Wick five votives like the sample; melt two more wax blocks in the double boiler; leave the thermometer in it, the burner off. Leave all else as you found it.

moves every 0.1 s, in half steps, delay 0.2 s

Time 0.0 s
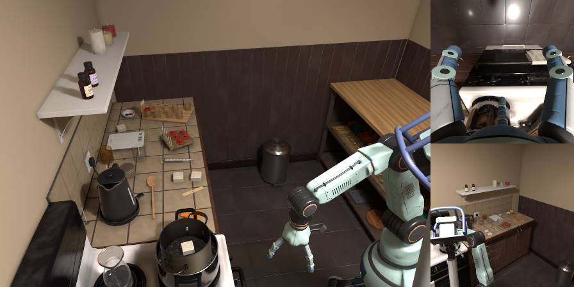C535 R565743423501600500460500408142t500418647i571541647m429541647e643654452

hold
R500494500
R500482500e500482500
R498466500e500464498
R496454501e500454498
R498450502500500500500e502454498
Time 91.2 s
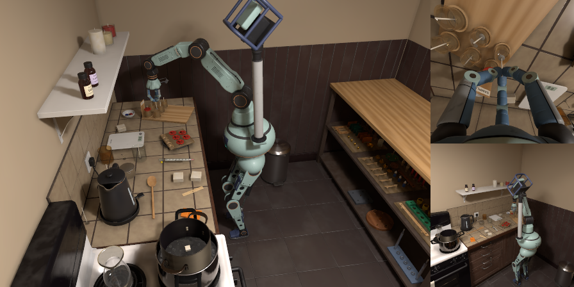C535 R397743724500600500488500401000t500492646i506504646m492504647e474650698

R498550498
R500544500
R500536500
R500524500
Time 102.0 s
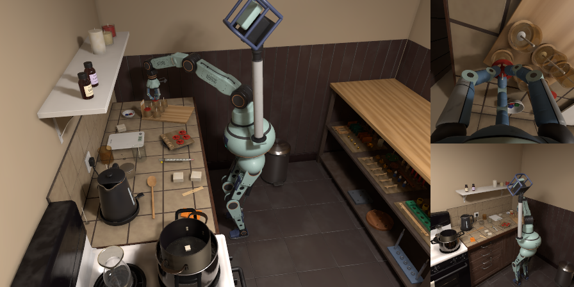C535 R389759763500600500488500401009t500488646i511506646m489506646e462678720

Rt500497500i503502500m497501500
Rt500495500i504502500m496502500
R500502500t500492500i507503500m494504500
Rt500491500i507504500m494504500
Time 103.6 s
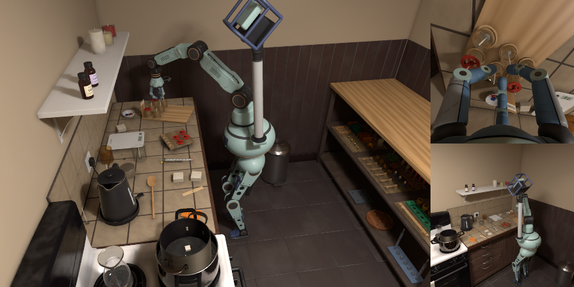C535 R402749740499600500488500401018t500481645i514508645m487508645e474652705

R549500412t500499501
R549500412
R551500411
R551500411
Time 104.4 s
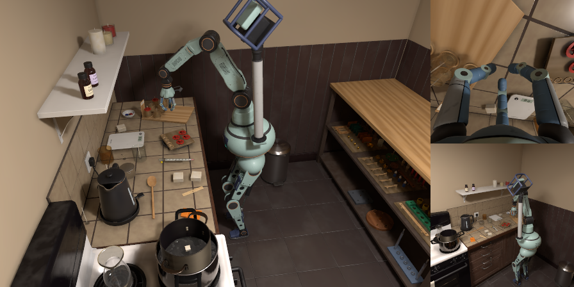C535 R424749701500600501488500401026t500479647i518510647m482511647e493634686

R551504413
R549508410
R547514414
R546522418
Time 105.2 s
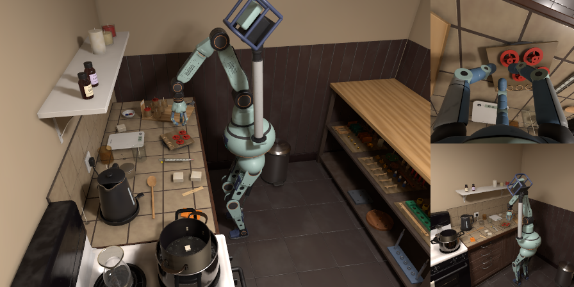C535 R444756666500600501488501401026t500479647i518510647m482511647e503629674

R501518494
R500506498
hold
hold
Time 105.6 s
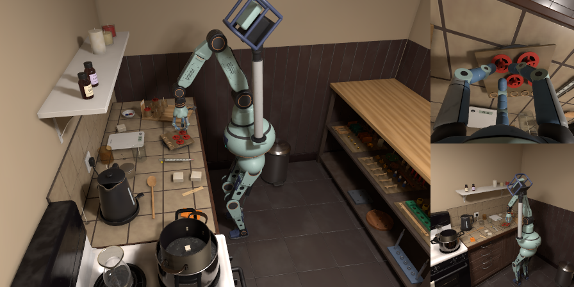C535 R445760664500600500488500401026t500479647i518510647m482511647e500630673

R499516504
R499530504
R500528502
R500520500
R500510500
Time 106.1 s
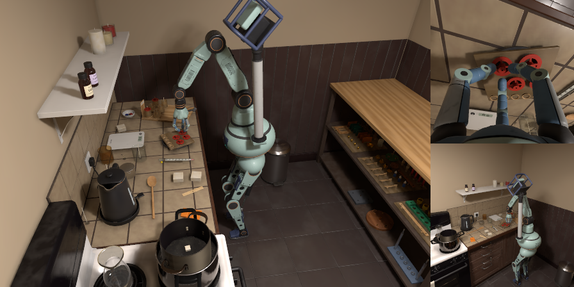C535 R445765665500600500488500401026t500479647i518510647m482511647e496632673

hold
hold
Rt500501500i496498500m504497500
hold
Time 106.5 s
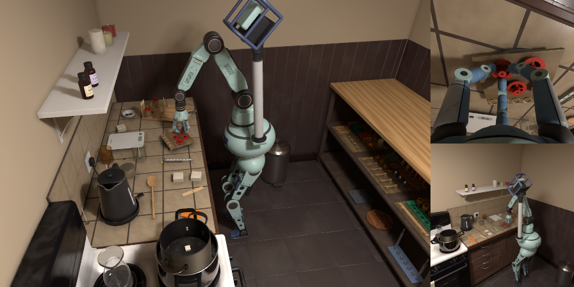C535 R445766665500600500488500401026t500479647i518510646m482511647e495633673

Ri496498500m504497500
Ri496497500m505498500
Ri496497500m505498500
R500502500i496498500m504498500
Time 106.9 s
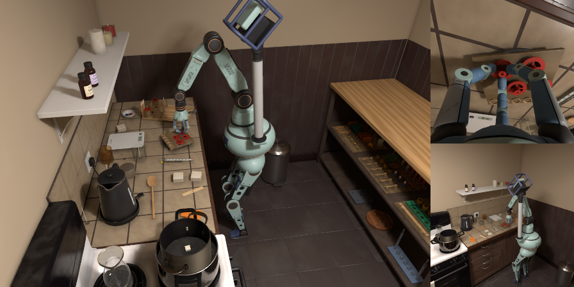C535 R445766665500600500488500401019t500479647i514508647m486508647e495633673

Ri495498500m499500500
Rt500505498i495498497m504498498
Rt500509496i490496494m509495495
Rt500513494i486493491m515492491
R500496500
R500482500t500512495m514492493
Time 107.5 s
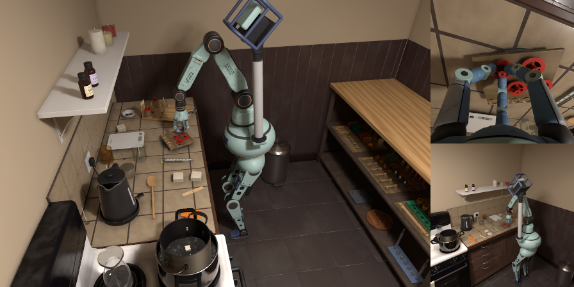C535 R445766665500600500488500401016t500479647i512506647m488507646e495633673

R497464504
R495450513
R487446532m513495493
R476444558
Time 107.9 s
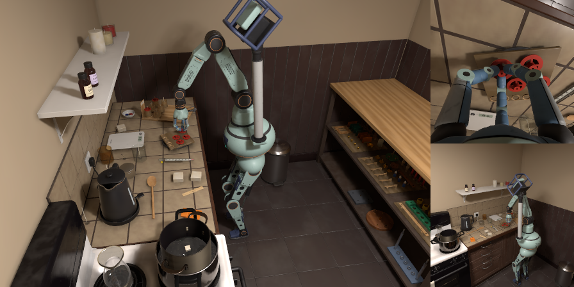C535 R445761665500600500488500401010t500485644i512504646m489504645e500630674

R468454577
R463468588
R460478592
R460486594
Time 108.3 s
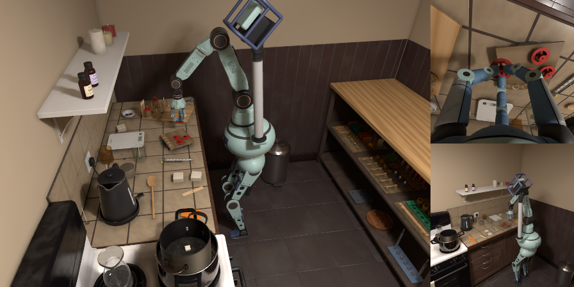C535 R439750679500600499488499401010t500485644i512504646m490504645e503629679

R460494594
R460498596
R460500596
R460500596
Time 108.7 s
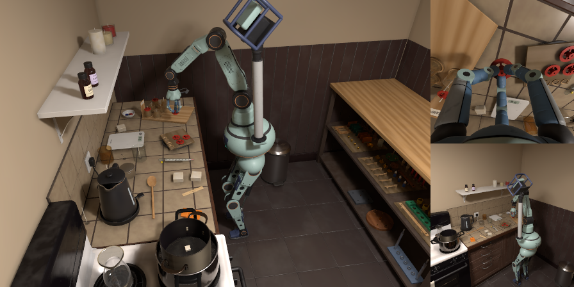C535 R430747700500600499488499401009t500485644i512504646m490504645e497632686

R460500594
R460500594t500505498i486494492m514496493
R460500594
R461500596
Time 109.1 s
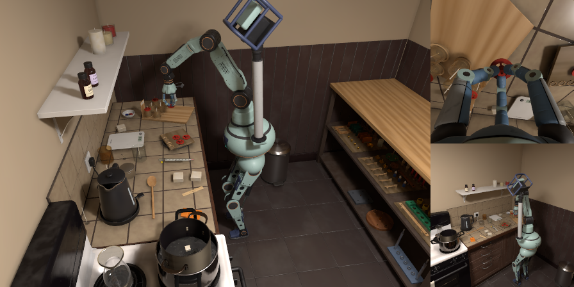C535 R421747721500600499488499401009t500485645i512504646m490504645e488638695

R462502594
R460502594
R461500588
R468500575
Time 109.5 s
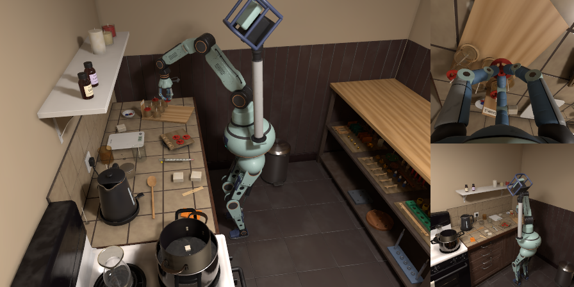C535 R413747742500600499488499401010t500485645i512504646m490504645e480647706

R476500558
R483500541
R490500527
R496500511
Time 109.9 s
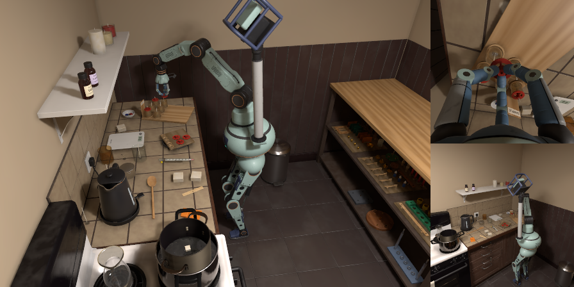C535 R406747757500600499488499401010t500485645i512504646m490504645e475656714

hold
hold
R499510496
R497524495
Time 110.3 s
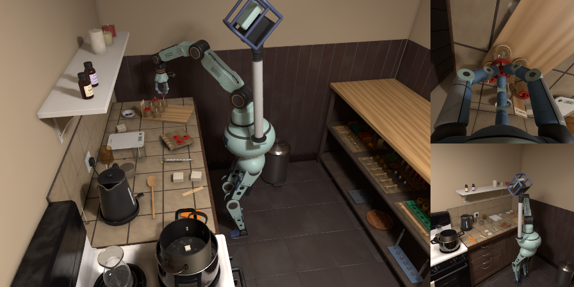C535 R405747760500600500488500401010t500485645i512504646m490504645e474657715

R496534497
R498540498
R500538500
R502532500
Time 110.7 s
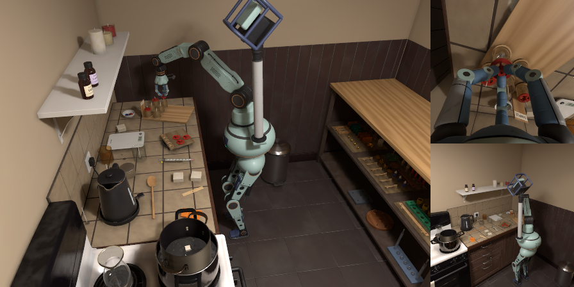C535 R404753759500600500488500401010t500485645i512504646m490504645e472659715

R500522500
R500514500
hold
hold
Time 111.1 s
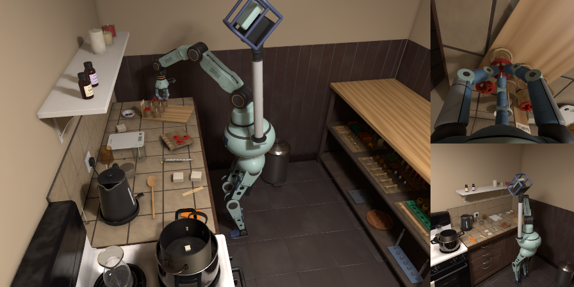C535 R405759759500600500488500401010t500485645i512504646m490504645e471661716

Rt500505498i490496495m511497494
Rt500502499i496499498m504499498
Rt500499500i501500500m499501500
Rt500497500i503501500m497502500
Rt500496500i503502500m497502500
hold
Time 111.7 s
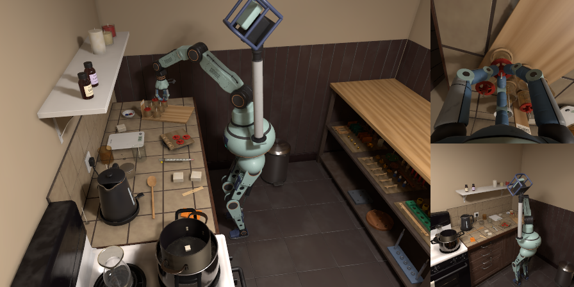C535 R405759759500600500488500401013t500483645i513504646m488505646e471661716

Rt500499500i503502501m498501500
R500502500t500502500
R500498500i503502501m498501500
R500482500
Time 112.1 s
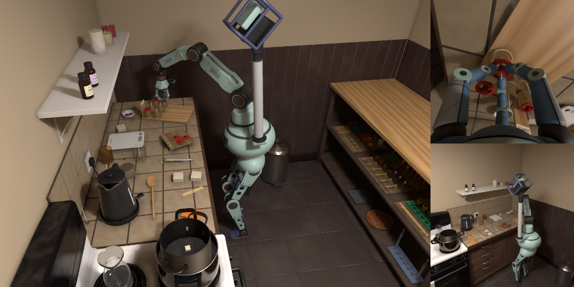C535 R405759759500600500488500401017t500481645i514505645m487506645e471661716

R500460498i503502501m498501500
R505444485t500498501i502503501m497503501
R511442468t500497501m497503501
R519462439t500497501i501503500
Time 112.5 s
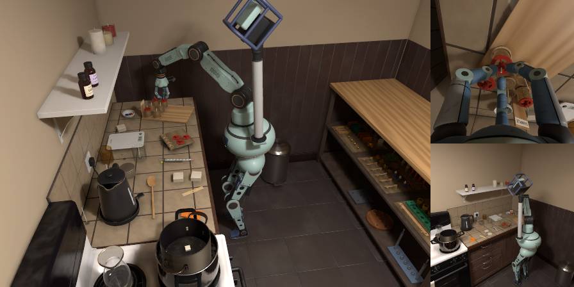C535 R405752758500600500488500401020t500483645i518507646m484508646e474657714

R525488411t500498501i500502500
R527500399
R529500400
R531500400
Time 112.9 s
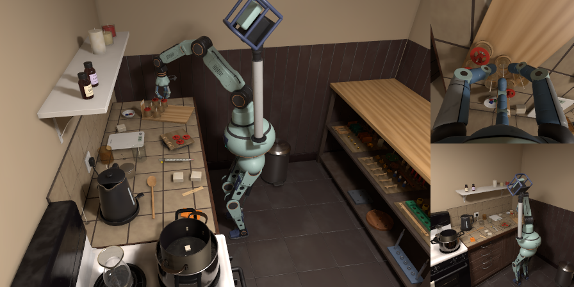C535 R410747740500600500488500401025t500479646i518510647m482510646e480646704

R529500402
R529500400
R529500400
R529500400
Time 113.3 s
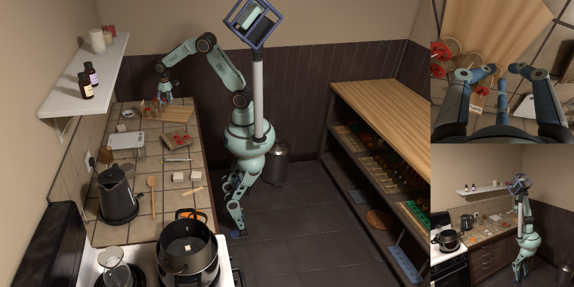C535 R417747718500600500488500401025t500479647i518510647m482510646e487638693

R529500400
R529500400
R529500400
R529500402
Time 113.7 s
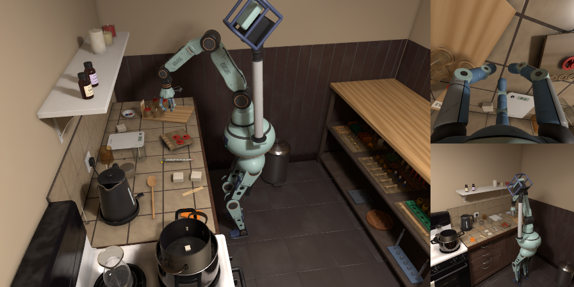C535 R424747696500600501488501401025t500479647i518510647m482510646e493633684

R529500400
R532500398
R531502400
R528512404
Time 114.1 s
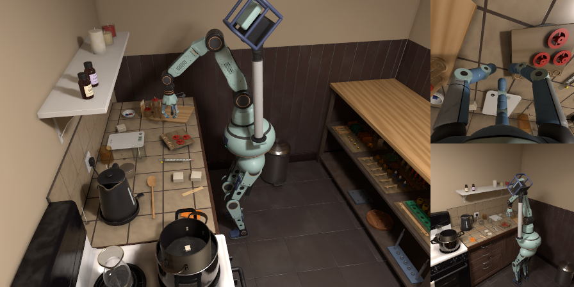C535 R430747673500600501488501401025t500479647i518510647m482510646e499631677

R525524409
R519540430
R511552457
R504548480
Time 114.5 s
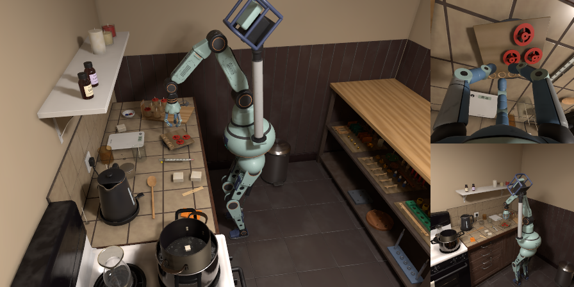C535 R436752654500600501488501401025t500479647i518510647m482510646e498631670

R504538493
R502520498
hold
hold
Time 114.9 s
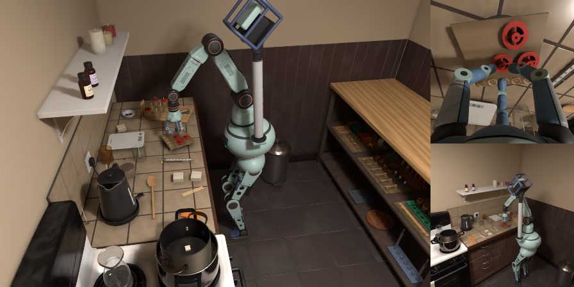C535 R437761652500600500488500401025t500479647i518510647m482510646e494634668

R498516502
R498530502
R500530500
R500520500
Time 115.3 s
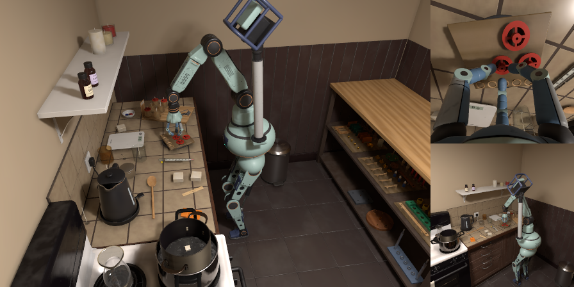C535 R437764652500600500488500401025t500479647i518510647m482510646e491635668

R502510500
hold
hold
Rt500499500
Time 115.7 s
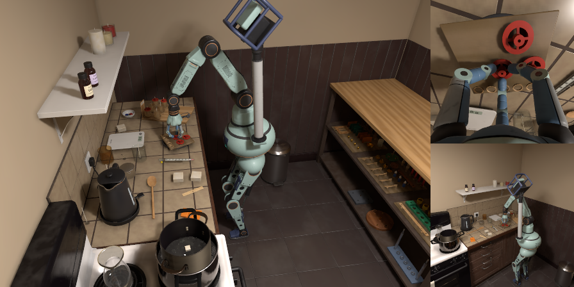C535 R437766652500600500488500401025t500480646i517510646m482510646e490636667

Rt500504500i497498500m504498500
hold
Rt500504500i497498500
Rt500504500i497498500m504498500
Rt500504500i497498500m504498500
Rt500504500i497498500
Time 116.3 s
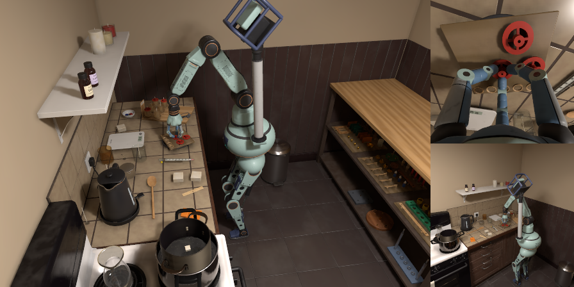C535 R437766652500600500488500401017t500484646i514509646m486508646e490636667

Rt500502500i496498500m499500500
Rt500501500i500499500m501499500
Rt500504498i495497497m506496497
Rt500508496i490494494m512493494
R500500500t500511494i487493492m514492491
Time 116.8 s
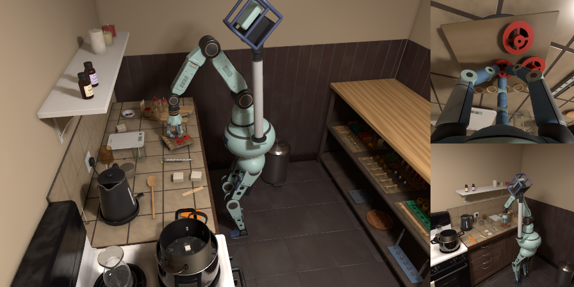C535 R437766652500600500488500401012t500486647i512507646m488507647e490636667

R500490500t500510495m513493493
R500476502
R496458507i488493493
R491446514
